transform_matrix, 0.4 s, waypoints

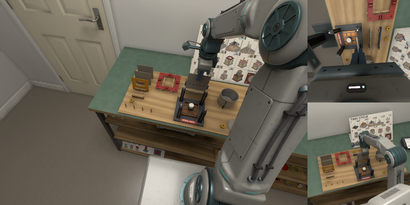R 518 56 216, 0 0 -100, 100 -4 0, 2. Camera -5 164 710, 57 11 -81, 19 -98 0
matrix: 0.045 0.999 -0.001 0.518 0.999 -0.045 0.002 0.056 0.002 -0.001 -1.000 0.216; gripper: 0.002

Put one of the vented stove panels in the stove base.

matrix: 0.045 0.999 0.002 0.518 0.999 -0.045 0.003 0.056 0.003 0.001 -1.000 0.161; gripper: 0.003
